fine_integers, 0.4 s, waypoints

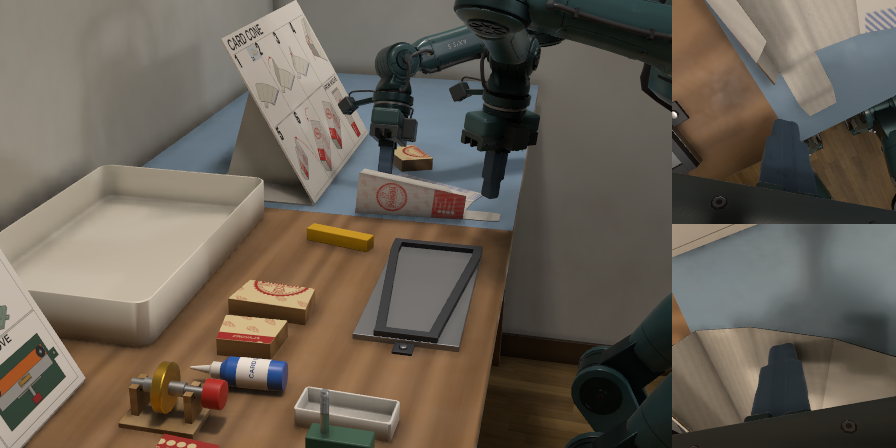R 556 -54 795, -2 42 -91, 6 -91 -42, 0. L 364 40 840, 9 1 -100, -64 -76 -7, 0. Base. Camera 196 1377 1317, 27 -89 -37, -95 -30 1
55624,-5354,79548,-27056,-801,84,0,36418,4048,84006,-29067,10648,-1256,0,0,0,0

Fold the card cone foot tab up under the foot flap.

55505,-5330,79151,-27076,-802,161,0,33433,385,80427,-24878,18814,-267,15,-18,-17,0
